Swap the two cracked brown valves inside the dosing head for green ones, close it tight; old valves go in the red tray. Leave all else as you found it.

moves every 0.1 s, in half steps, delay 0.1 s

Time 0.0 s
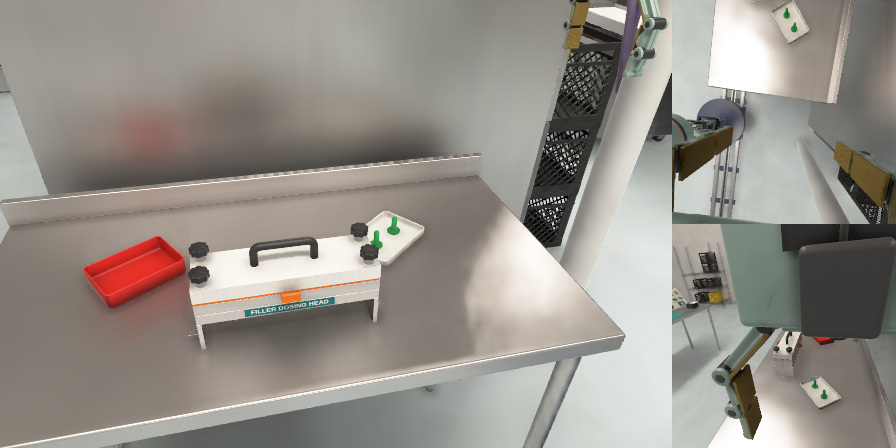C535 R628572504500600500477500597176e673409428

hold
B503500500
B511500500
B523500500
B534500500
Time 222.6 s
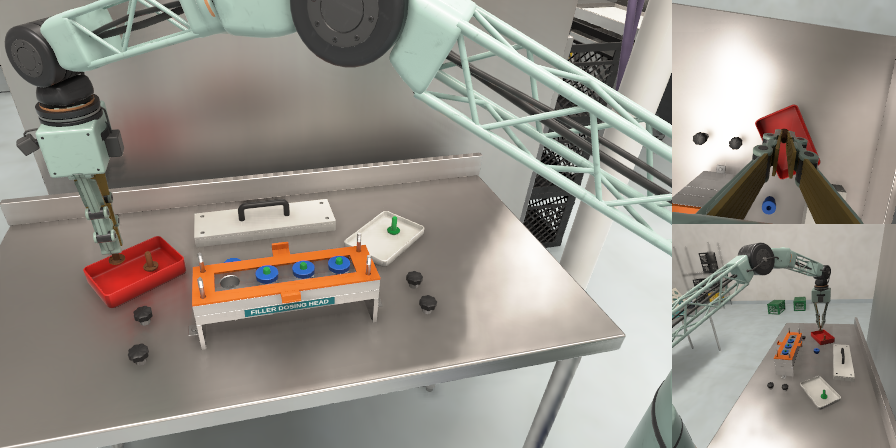C535 R396634434500600500477500597010e504524395

R500538500
R500552500
R500548500
R500540500
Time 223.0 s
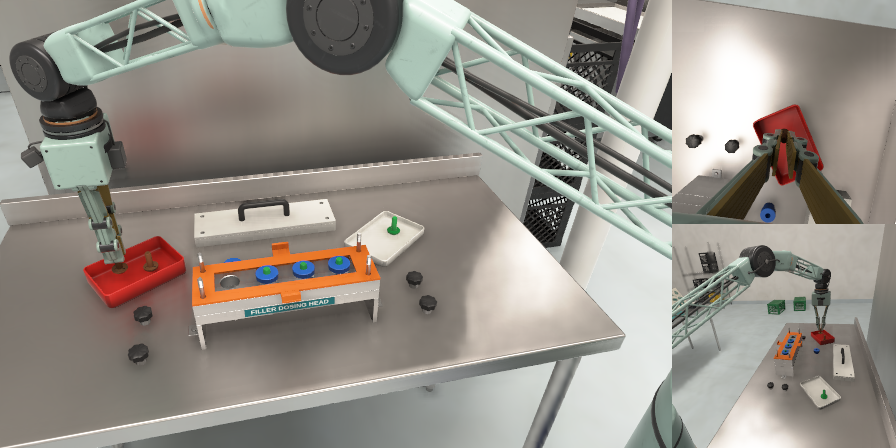C535 R396640434501600500477500597010e503526396

R500526500
R500512500
hold
hold
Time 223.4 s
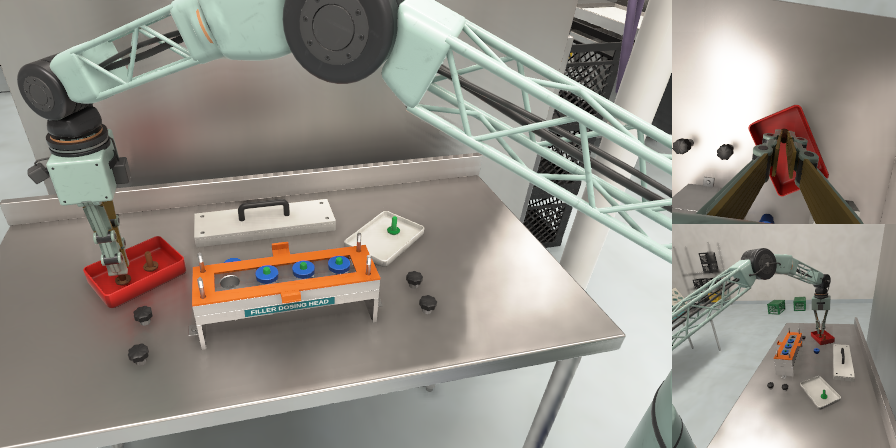C535 R396646434500600500477500597010e502528396

R500502500500500500516
hold
hold
hold
hold
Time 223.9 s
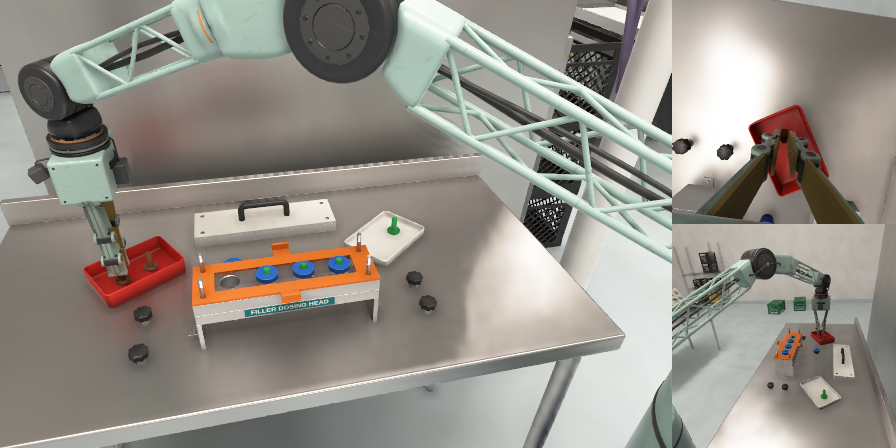C535 R396647434500600500477500597021e502528396

hold
R500488500
R500468500
R509450503500500500503
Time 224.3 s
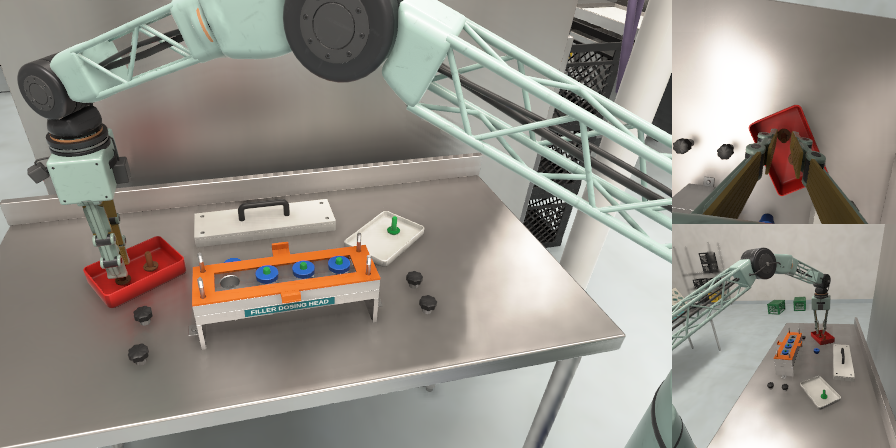C535 R396645434500600500477500597027e502528396

R524444509
R547446516
R573450524
R594458530
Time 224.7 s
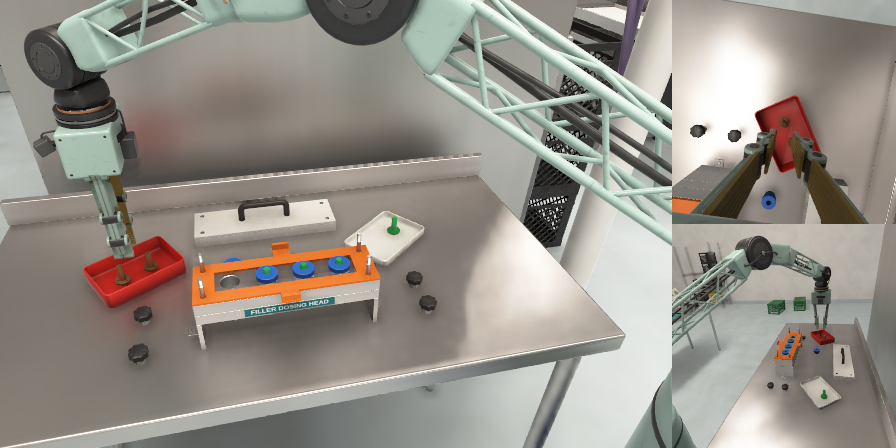C535 R403634436499600500477499597030e508518396

R602466534
R604474535
R606480534
R606482534
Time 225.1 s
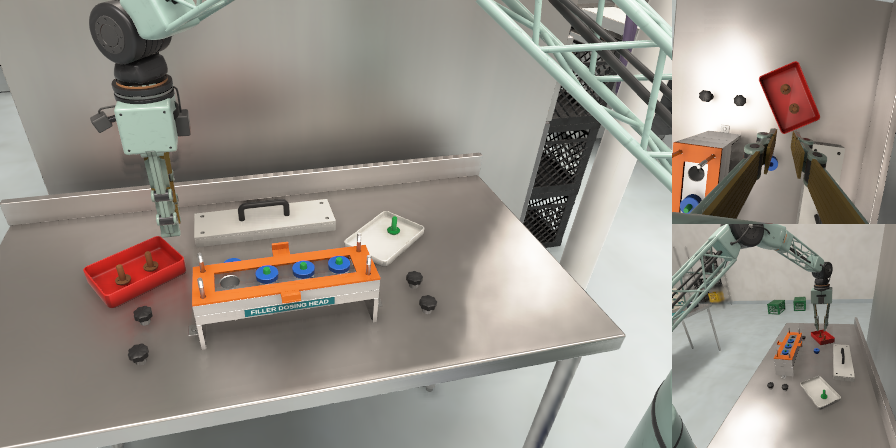C535 R424628444498600500477499597030e523498399

R604486535
R605490537
R605492537
R606494534
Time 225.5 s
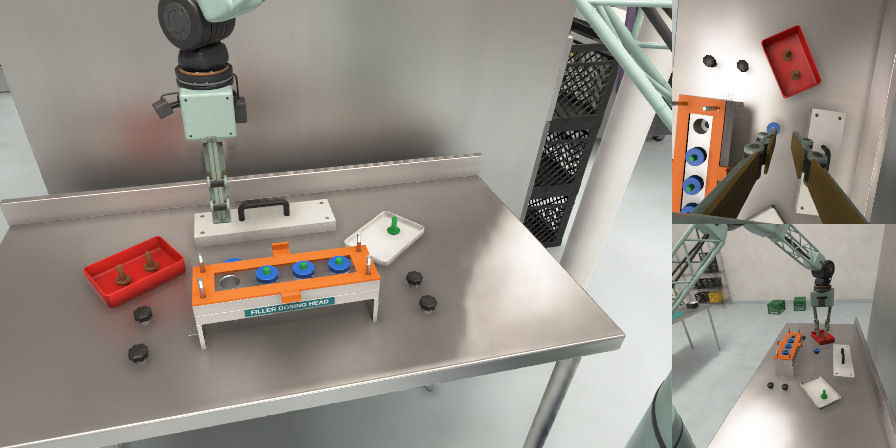C535 R447625451498600500477499597030e537484402

R606494534
R607498536
R605500537
R607502536
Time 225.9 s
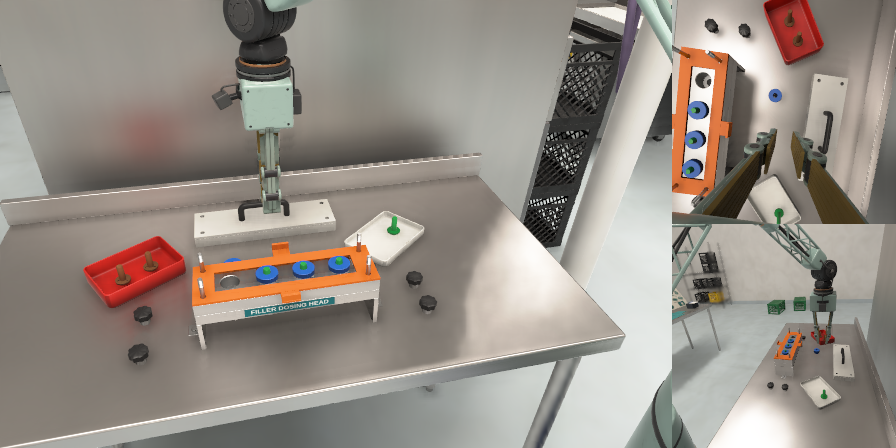C535 R470624458498600500477500597030e551474404

R606502534
R607504536
R605508537
R605510537
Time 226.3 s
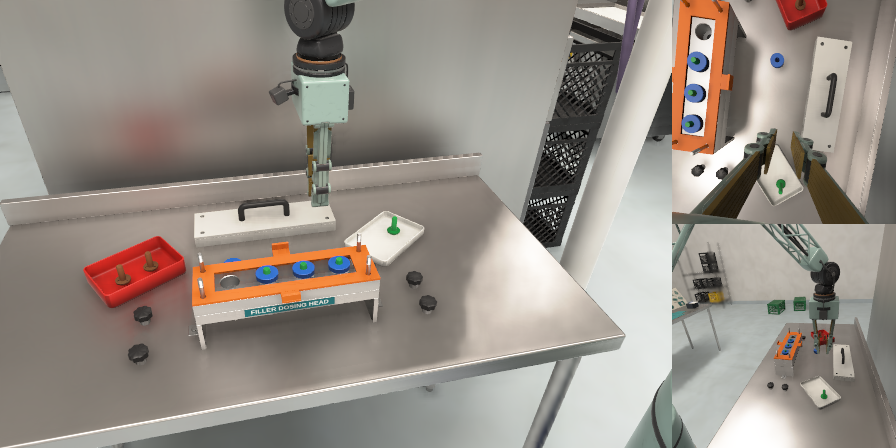C535 R492625466498600500477500597030e564467408

R604512535
R604516535
R602522536
R595530534
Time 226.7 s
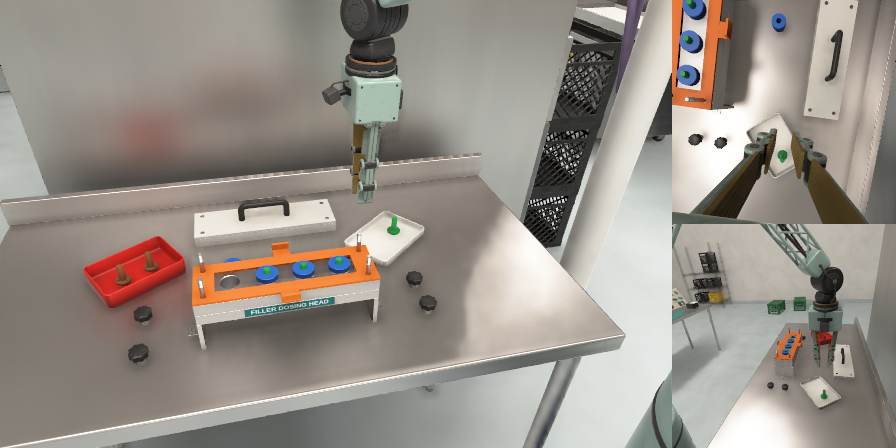C535 R515628473498600500477500597030e575462412

R583536529
R562540522
R534538512
R510528505
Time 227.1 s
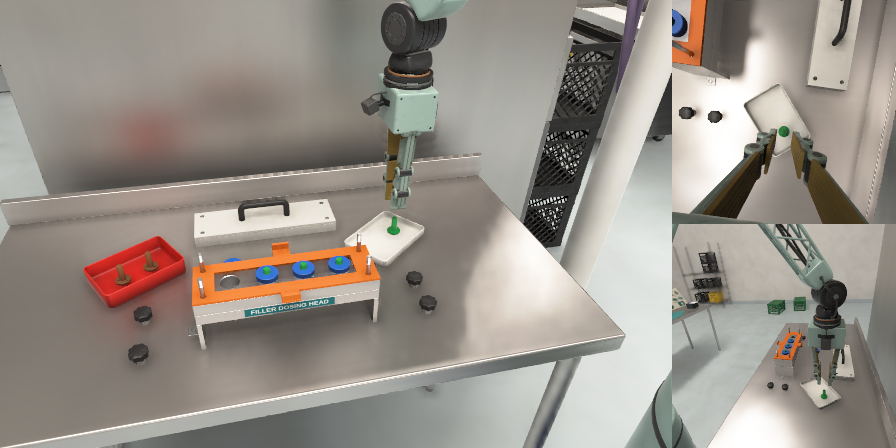C535 R531635478498600499477500597030e582462418

R501514502
hold
hold
hold
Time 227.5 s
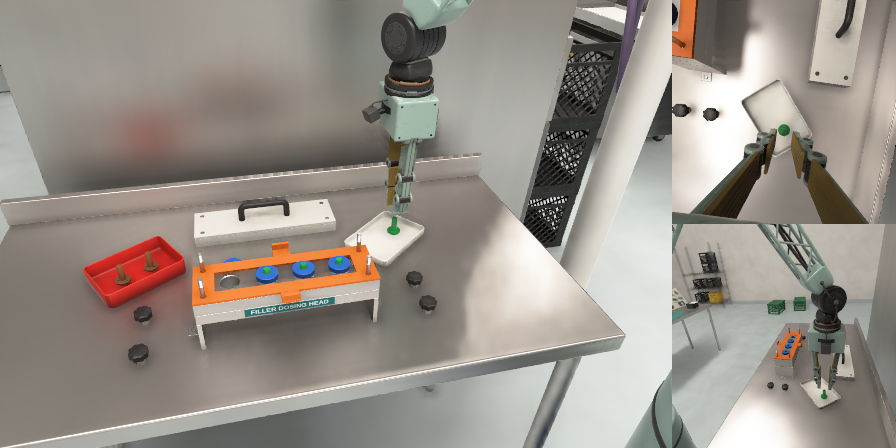C535 R531638479500600500477500597030e581464420

hold
R498512501
R497526499
R497534499
R499530498
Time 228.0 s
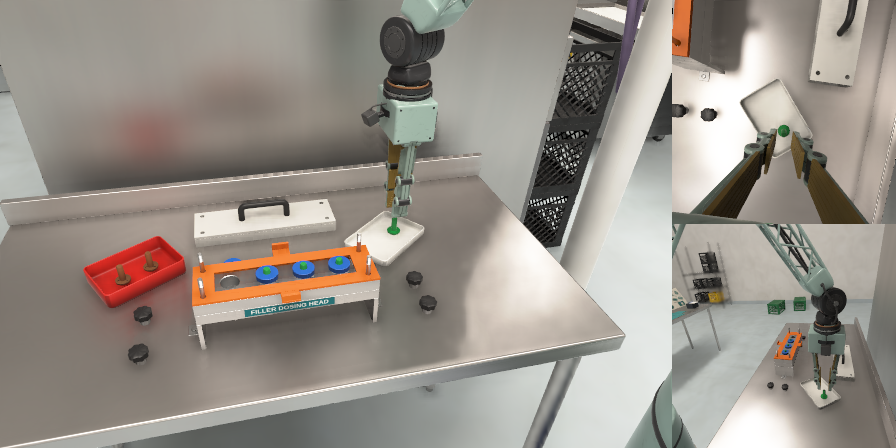C535 R531641479500600500477500597030e579465421

R502524499
R500520500
R500510500
hold
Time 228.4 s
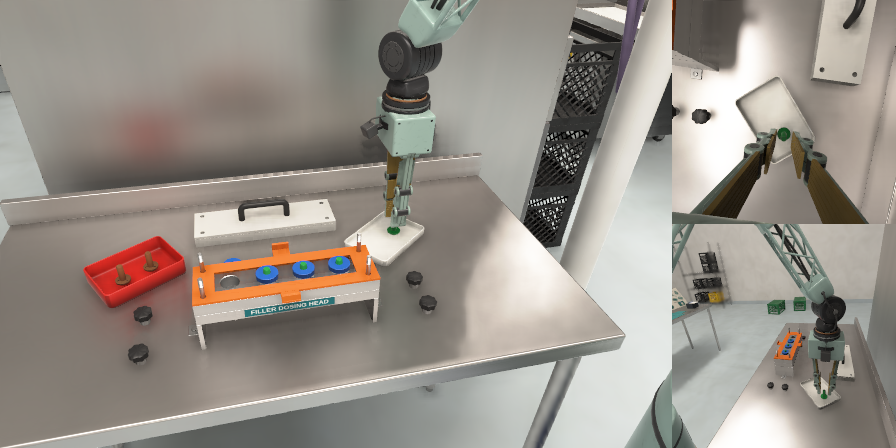C535 R531646479500600500477500597030e577468424

hold
R500500500500500500470
hold
hold
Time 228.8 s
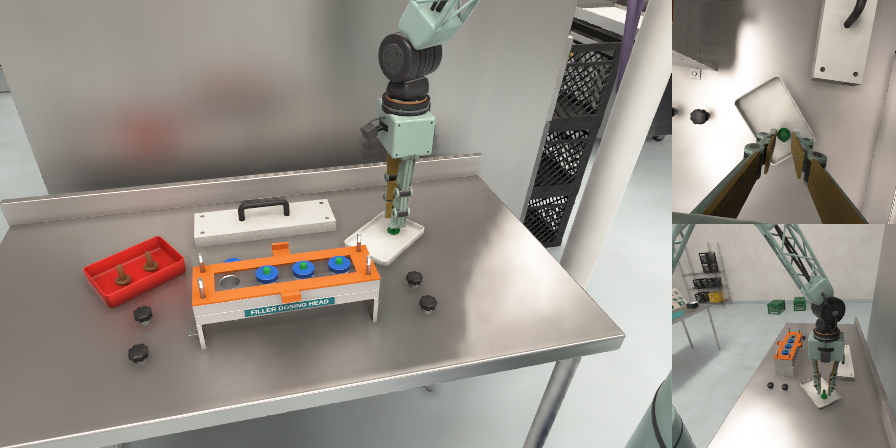C535 R531647478500600500477500597028e577468424

hold
hold
hold
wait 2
R500478500
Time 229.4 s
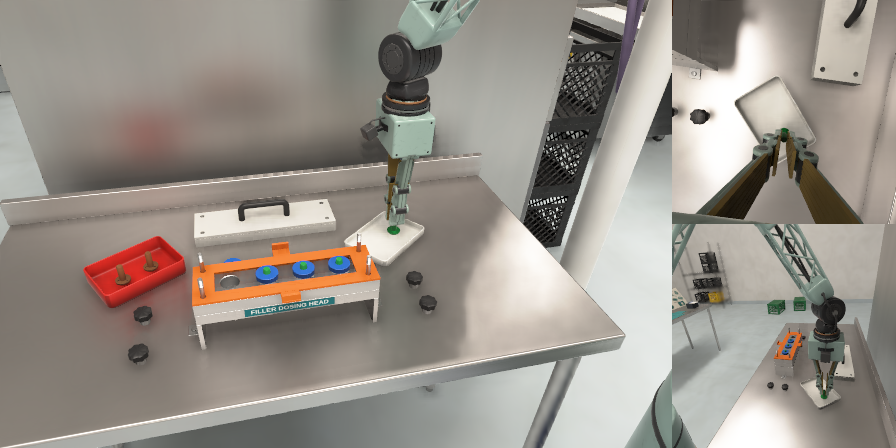C535 R531647479500600500477500597010e577468424

R500456500
R499436498
R497434497
R484434484
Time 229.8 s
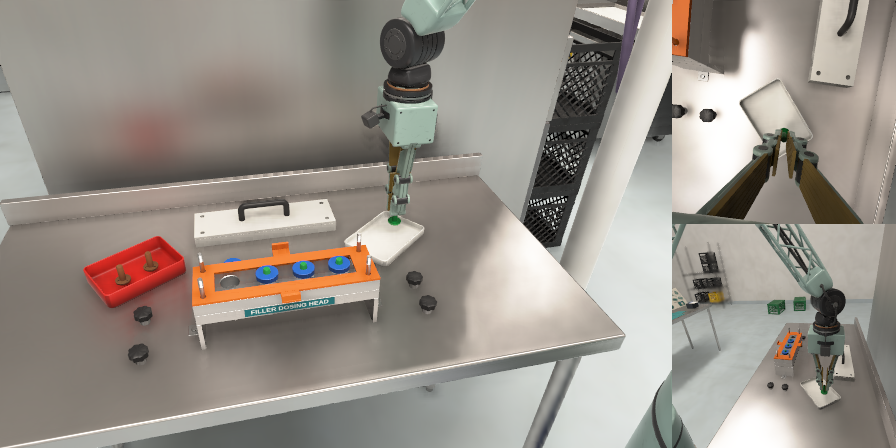C535 R531639478500600501477499597010e580464420

R467440471
R446446452
R436452441
R427458433
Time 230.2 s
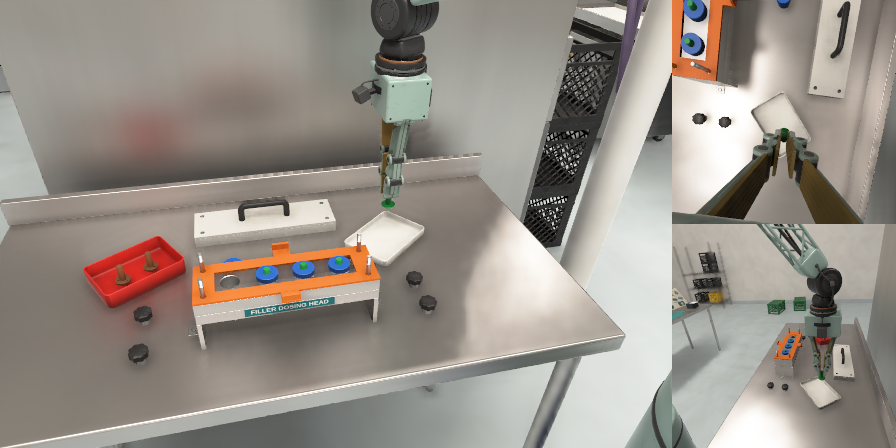C535 R524625472500600501477500597010e582459410

R425464432
R424470430
R424472428
R422474429
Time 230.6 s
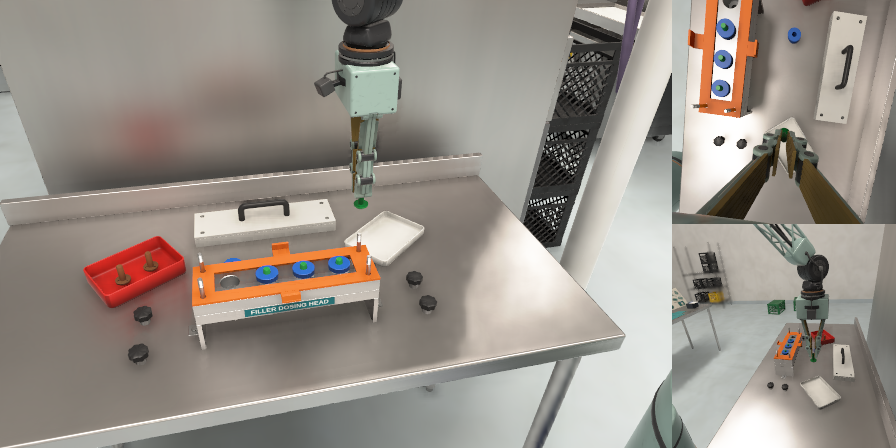C535 R509617458501600501477499597010e577456400

R424478428
R422482429
R422484429
R422486429
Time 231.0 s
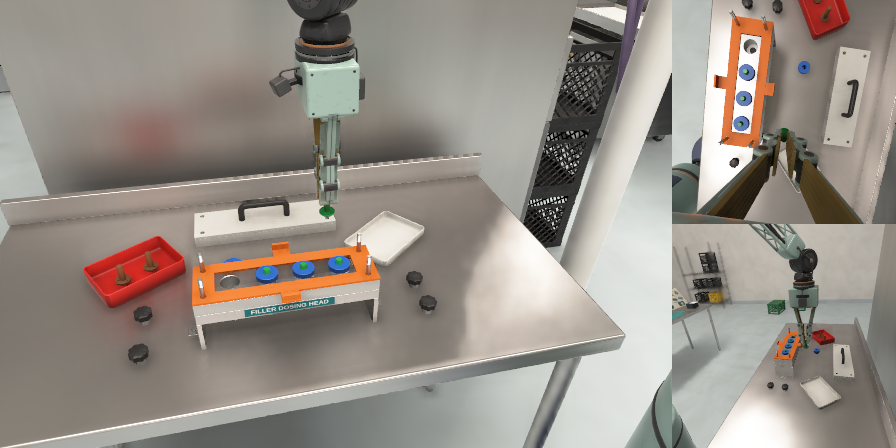C535 R492612443501600501477499597010e571456391

R423490427
R421494427
R419498426
R419502426
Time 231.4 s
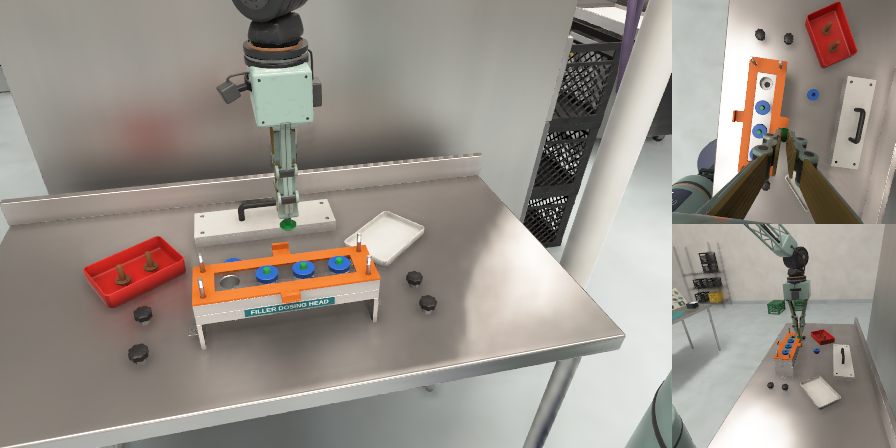C535 R476609427501600501477499597010e563459384

R422510429
R433522438
R446532451
R465540470
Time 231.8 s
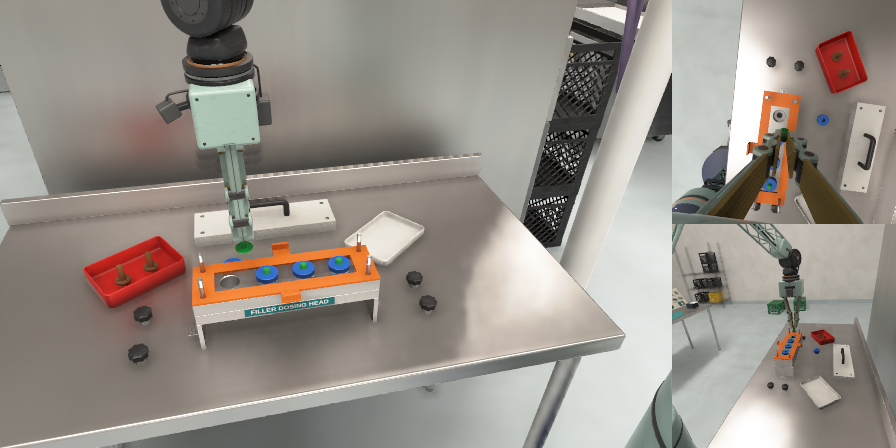C535 R460611412502600501477499597010e552464378

R483546487
R497540499
R501530502
R501514502
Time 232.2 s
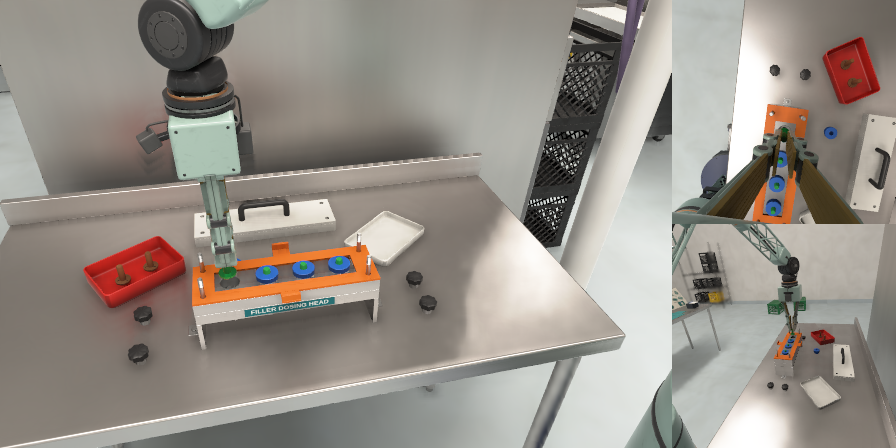C535 R455620408501600500477500597010e546468378

hold
hold
hold
R500510500
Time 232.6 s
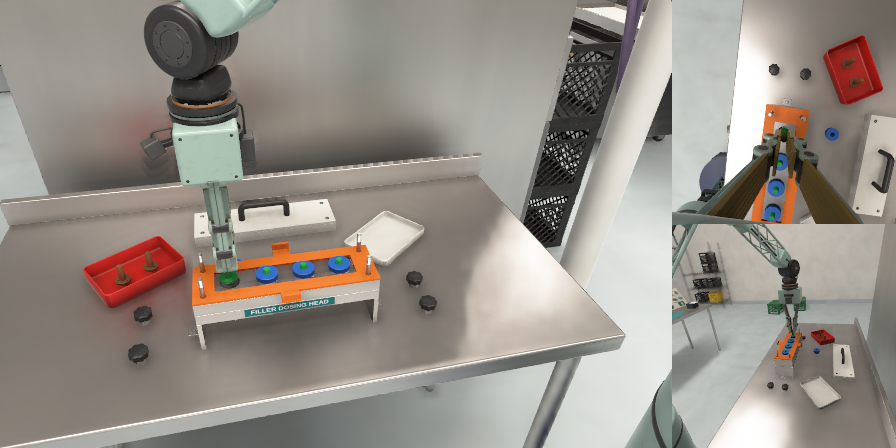C535 R455621408500600500477500597010e546468378

R500518500
R500524500
R502522499
R500524500
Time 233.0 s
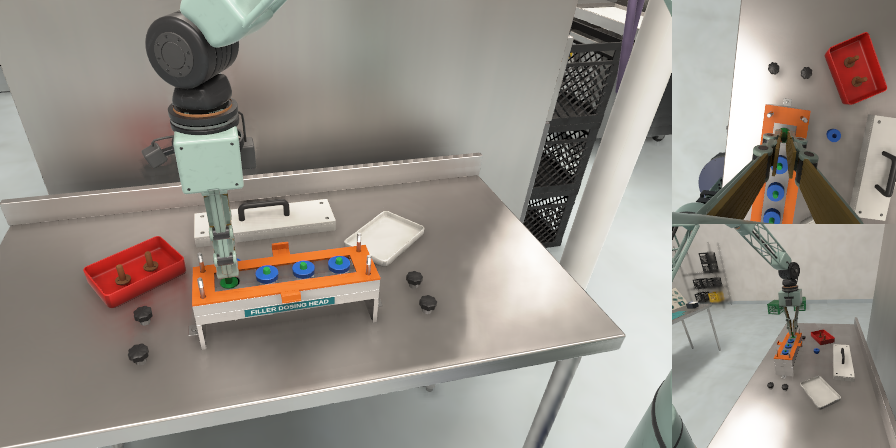C535 R455625408500600500477500597010e544469379

R500522500
R500512500
hold
hold
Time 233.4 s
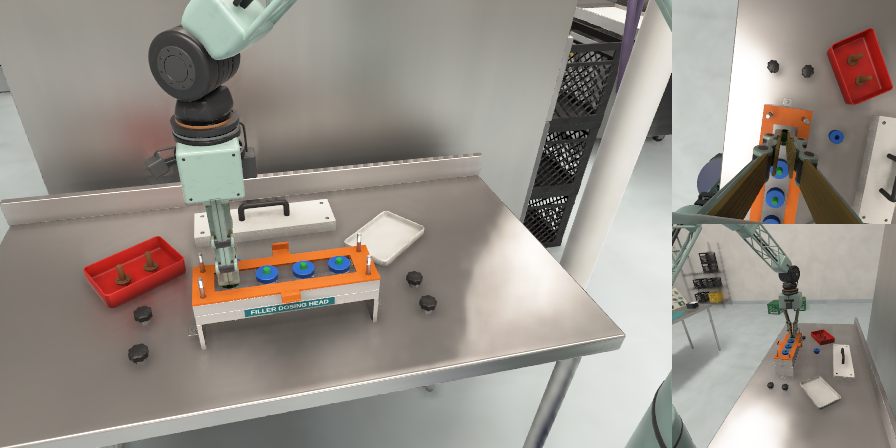C535 R455628408500600500477500597010e543471379

R500502500500500500516
hold
hold
hold
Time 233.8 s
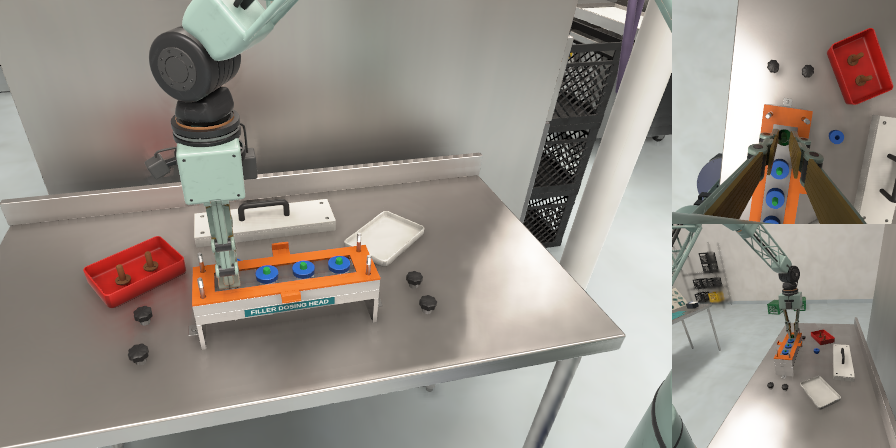C535 R455629408500600500477500597027e543471379

R500488500
R500470500
R501452502500500500524
R499446504
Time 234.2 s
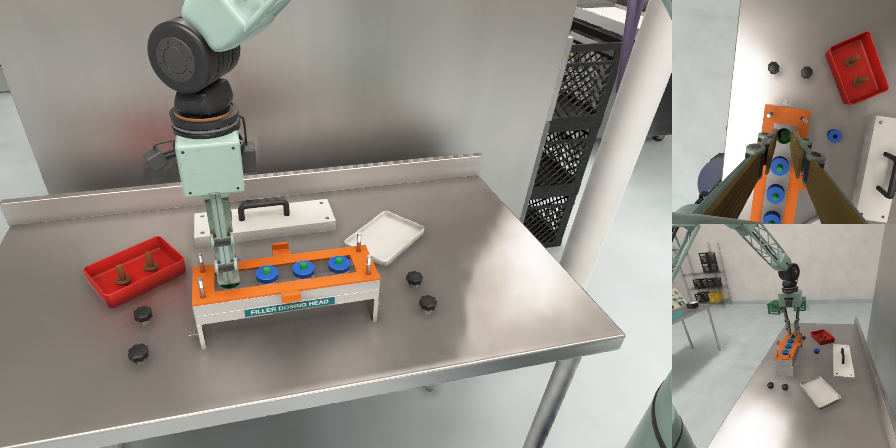C535 R455624408500600500477500597027e544470379

R497452516
R492464534
R487486557
R482508578
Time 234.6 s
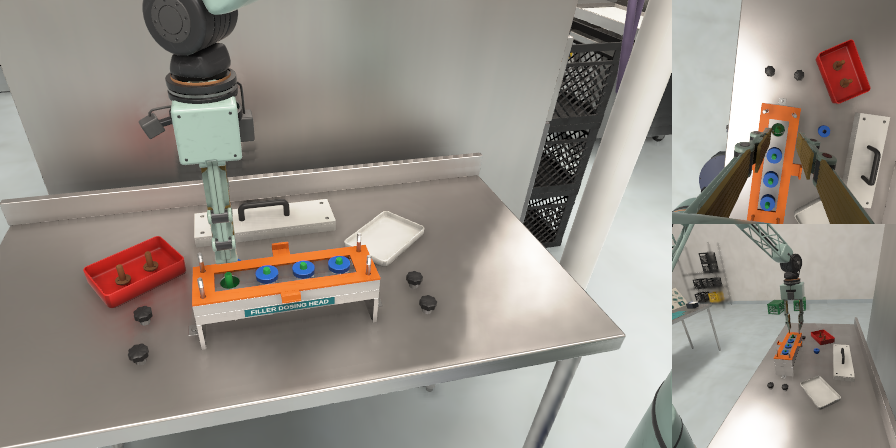C535 R454615413500600500477500597051e548467379

R480526591
R480542591
R483558582
R484570573
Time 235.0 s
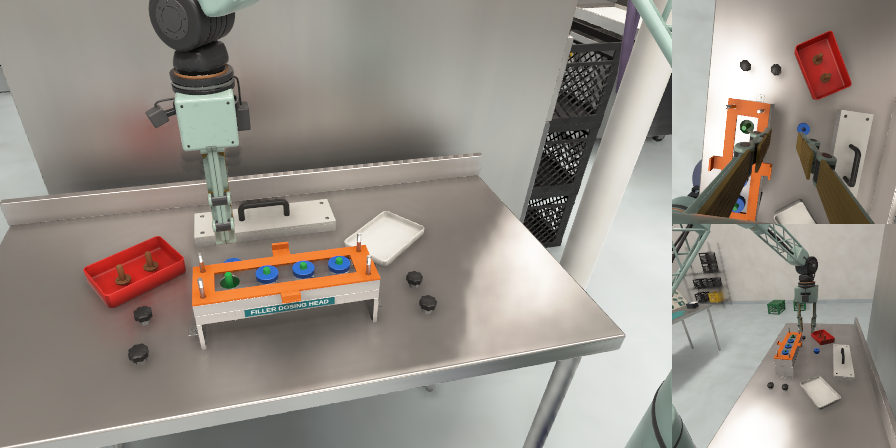C535 R450621432501600499477501597051e542474390

R488578559
R491582543
R494574525
R497556511
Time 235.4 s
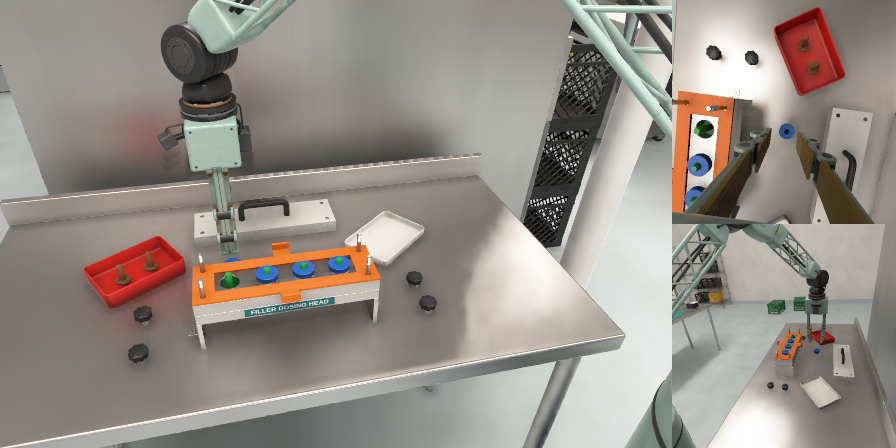C535 R447638443501600498477502597051e535485400

R501532502
hold
hold
hold
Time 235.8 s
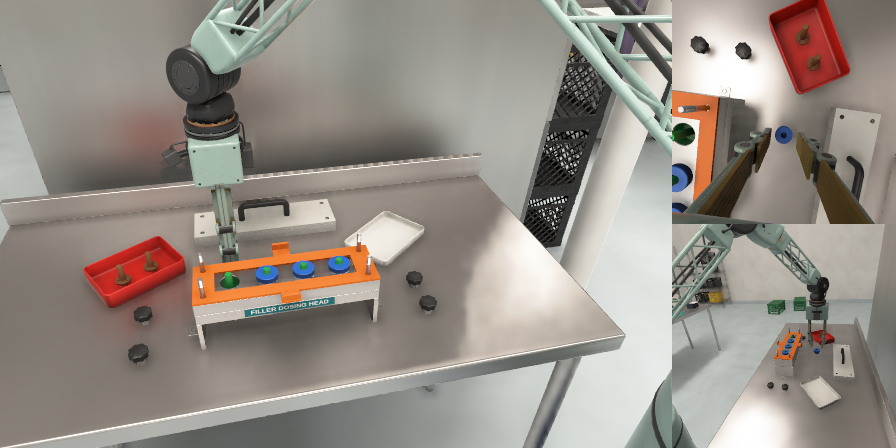C535 R447643444500600500477500597051e532489402

hold
R502516499
R503530501
R501536502
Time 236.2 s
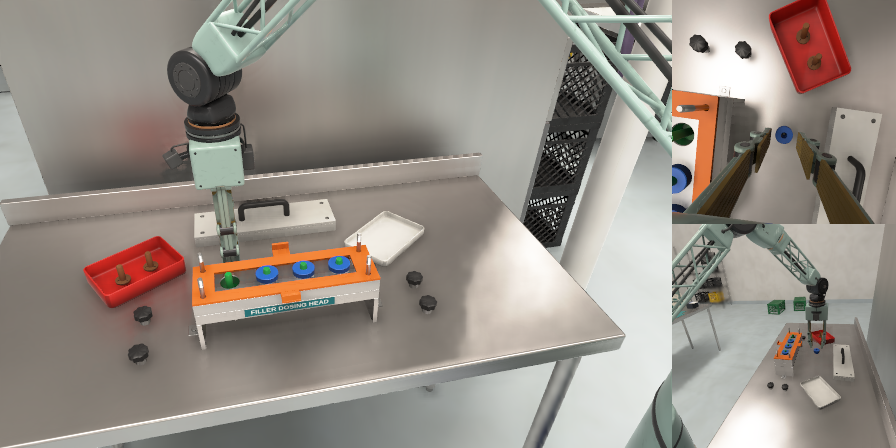C535 R448645444500600500477500597051e532489401

R500526500
R502514499
hold
R500500500
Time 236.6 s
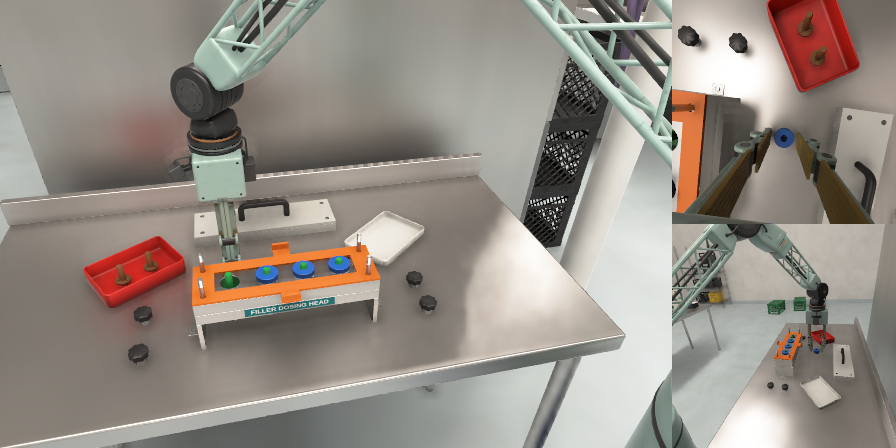C535 R448650444500600500477500597051e530492403

R500500500500500500460
R500500500500500500460
R500500500500500500460
hold
R500500500500500500460
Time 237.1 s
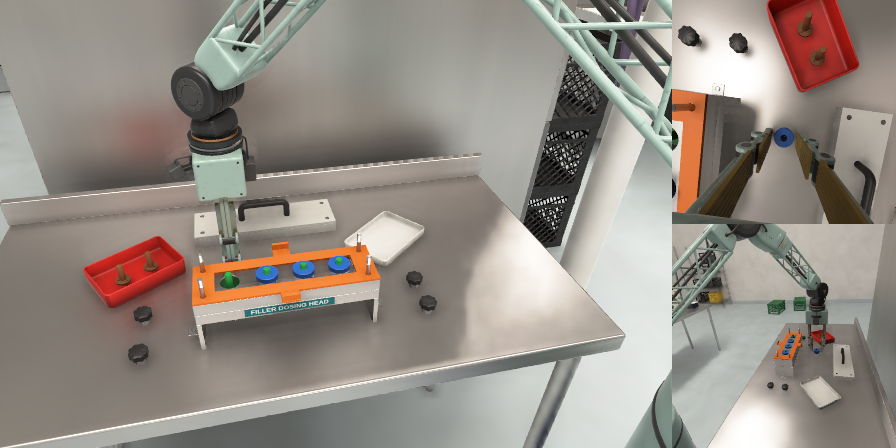C535 R448650444500600500477500597042e530492403

R500500500500500500490
R500500500500500500490
R500500500500500500490
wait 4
R500480500
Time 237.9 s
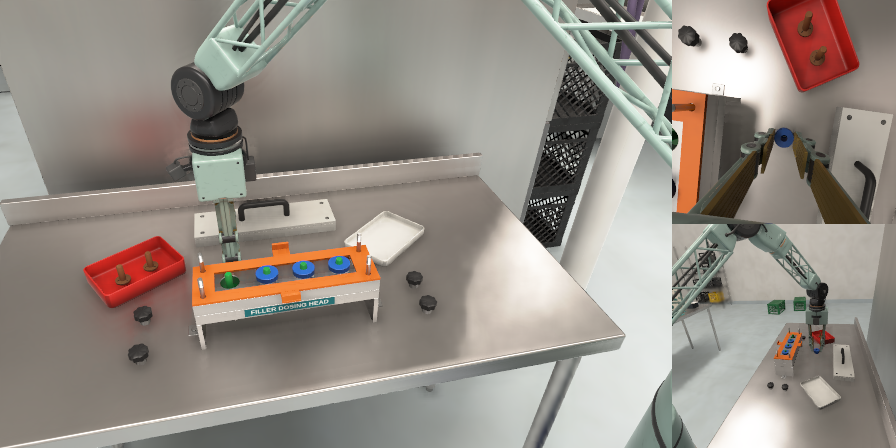C535 R448650444500600500477500597037e530492402

R499458498
R501430491
R503418484
R506408468
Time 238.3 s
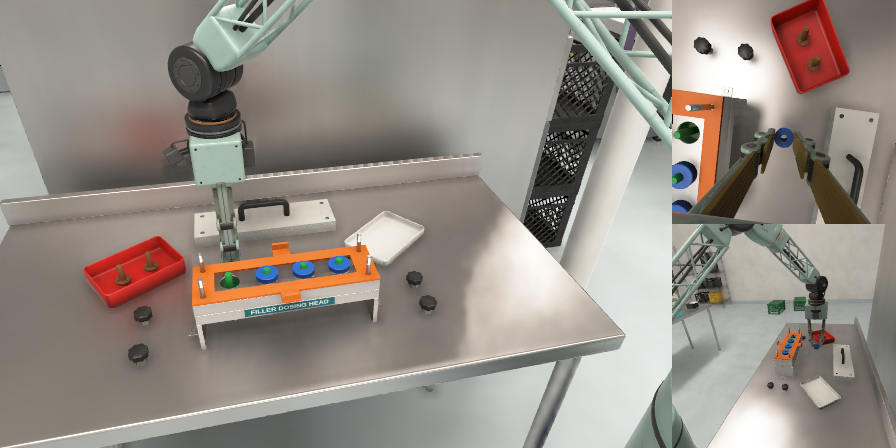C535 R448640443499600500477500597037e533487401

R508410455
R511420439
R515428430
R515442419
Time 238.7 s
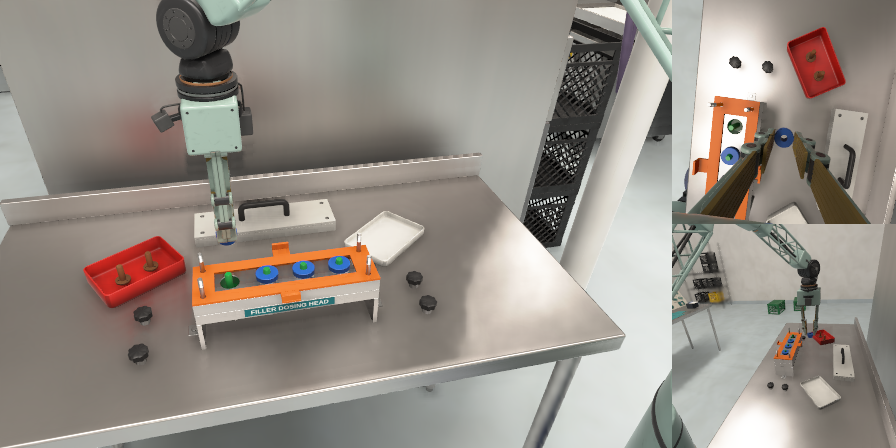C535 R450622432499600501477499597037e541476392

R517454412
R516476415
R517496423
R511516446
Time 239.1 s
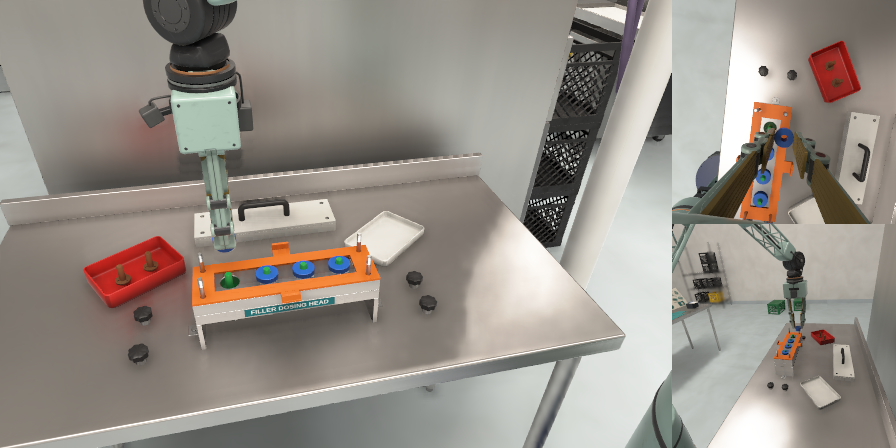C535 R453613414499600501477498597037e548467381

R506530466
R502530487
R501524497
R501512502
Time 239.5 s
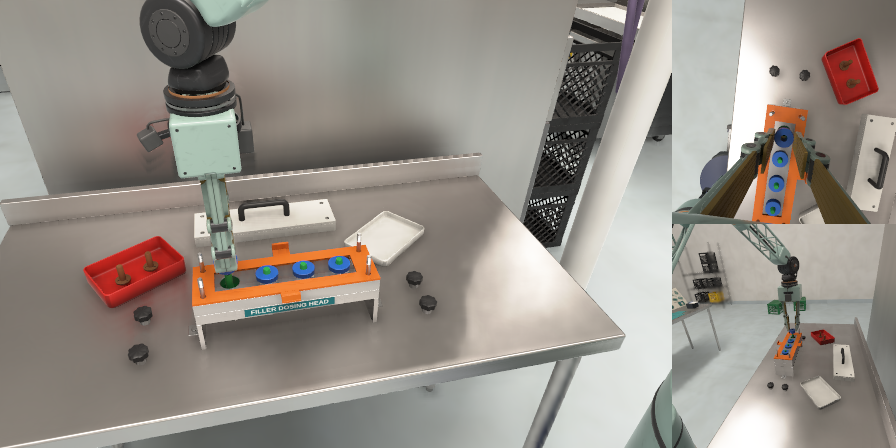C535 R455619408500600500477500597037e547467377

hold
hold
hold
hold
R500508500
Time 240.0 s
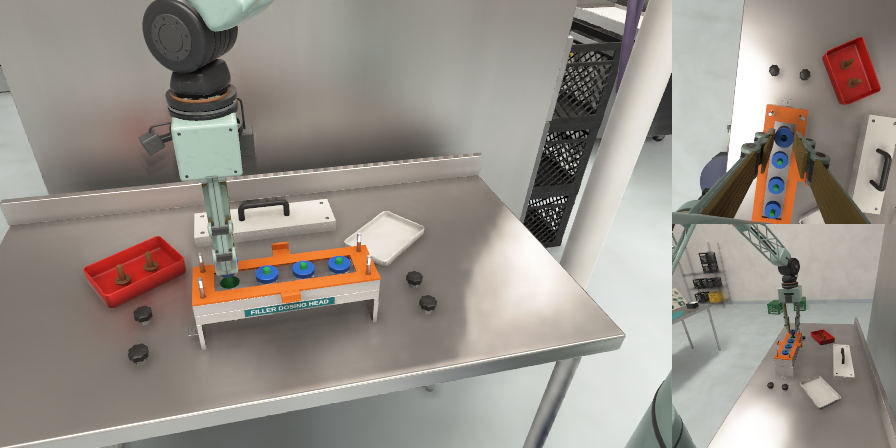C535 R455620408500600500477500597037e547468378

R499516498
R499522498
R500520500
R501520502
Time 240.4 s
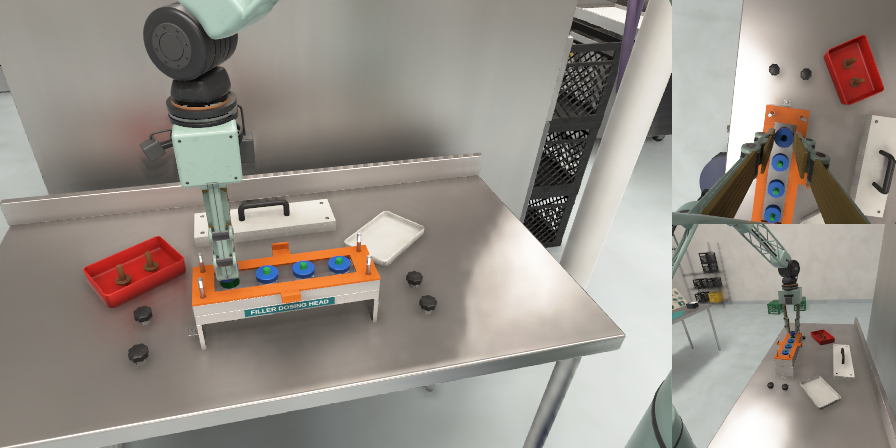C535 R455622408500600500477500597037e545469378

R500522500
R500520500
R500520500
R500522500
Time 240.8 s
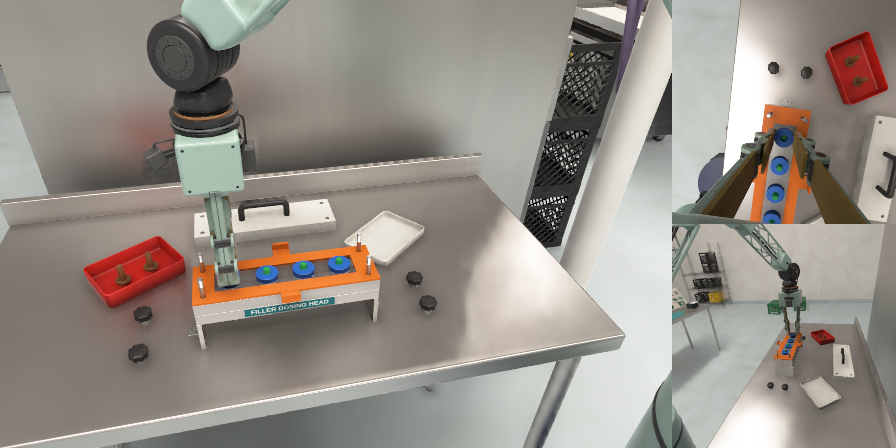C535 R455625408500600500477500597037e544470379

hold
hold
R497508499
R497496499
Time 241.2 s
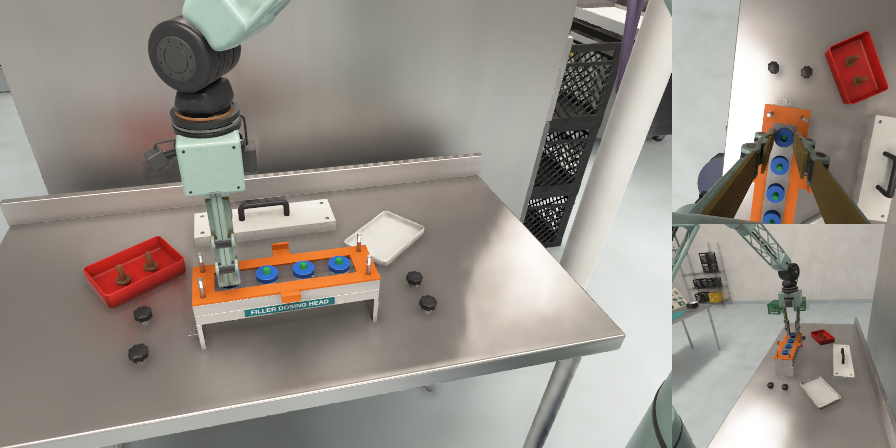C535 R455626408500600500477500597037e544470379

R500494500
hold
R503506501
R500514500
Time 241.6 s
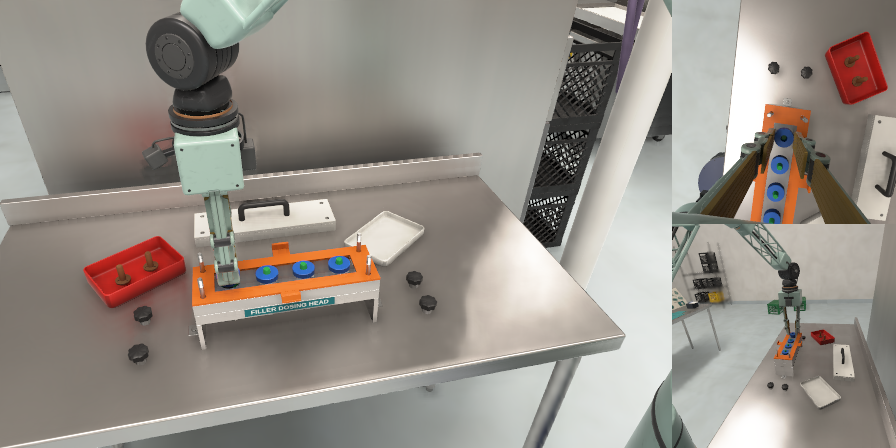C535 R455625408500600500477500597037e544469379

R500516500
R497518499
hold
hold
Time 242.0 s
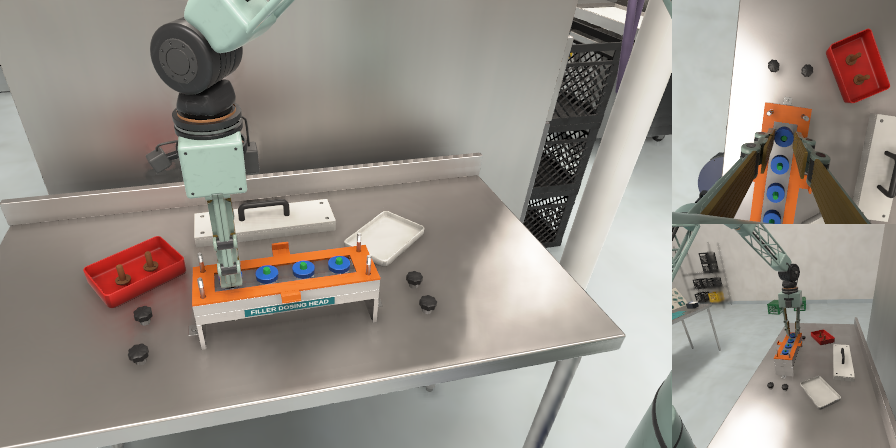C535 R456627408500600500477500597037e544470379

hold
hold
R500502500500500500513
hold
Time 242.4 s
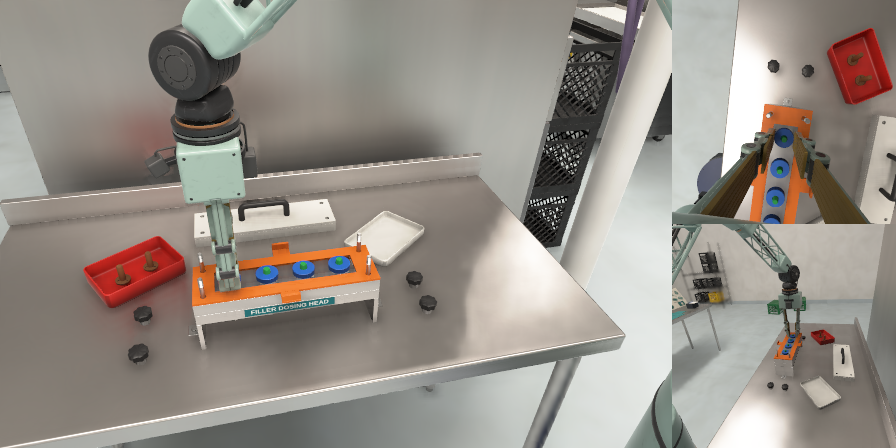C535 R455628408500600500477500597037e543471379

hold
hold
R500496500
R500478500
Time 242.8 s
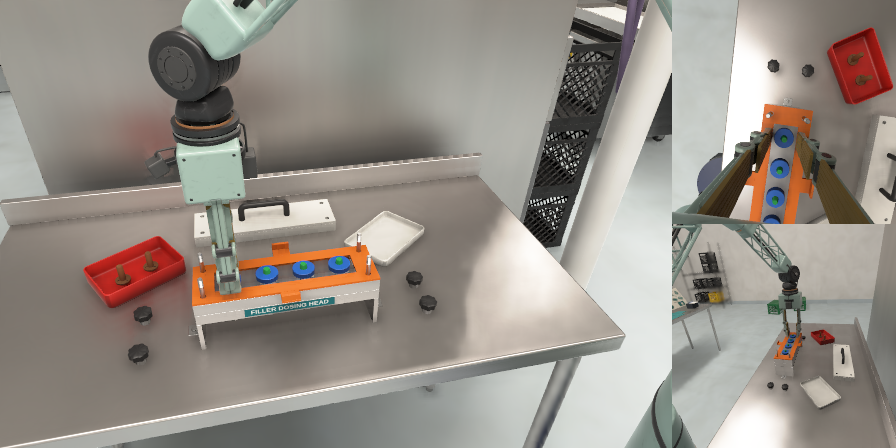C535 R455628408500600500477500597050e543471379

R501458502500500500490
R501444508
R500444519
R501450546
